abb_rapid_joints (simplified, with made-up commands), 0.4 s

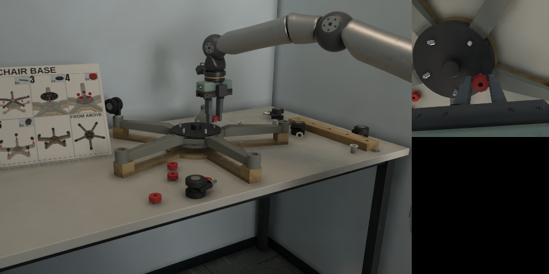R joints 15 67 28 42 -26 76 -157, 753 -64 101, 0 0 -100, -32 -95 0, 29. Torso joints 460. Camera 75 974 427, 54 -79 -30, -82 -57 1
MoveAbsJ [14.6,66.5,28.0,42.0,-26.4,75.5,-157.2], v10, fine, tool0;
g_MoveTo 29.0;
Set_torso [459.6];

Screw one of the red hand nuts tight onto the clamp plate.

MoveAbsJ [14.8,66.3,27.9,42.8,-26.4,75.0,-157.0], v10, fine, tool0;
g_MoveTo 19.0;
